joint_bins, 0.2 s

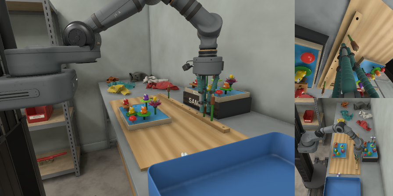R joints -21 40 52 81 -15 56 -11, 621 -85 58, -1 0 -100, -38 -92 0, 13. Torso joints 759. Base. Camera 220 -595 279, 30 92 -26, 95 -32 -5

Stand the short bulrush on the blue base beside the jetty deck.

129 127 122 129 126 134 126 16 128 128 128 128
